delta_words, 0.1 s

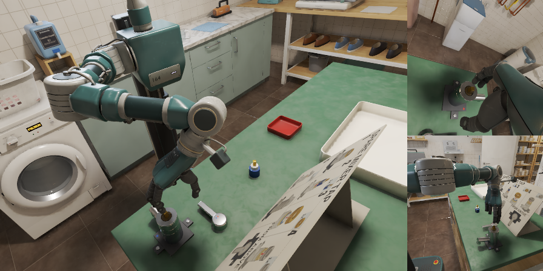R -118 457 345, -1 100 -1, -94 -1 -34, 68, tips 15 5 124, 23 88 126, 6 88 125, -10 40 66, -22 40 59. Camera 602, -8 62 78, 99 12 0

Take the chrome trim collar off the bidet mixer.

R left 29 down 1 near 6 cw 17 open 1t500500500i500500500m501500500r500500500l500500499
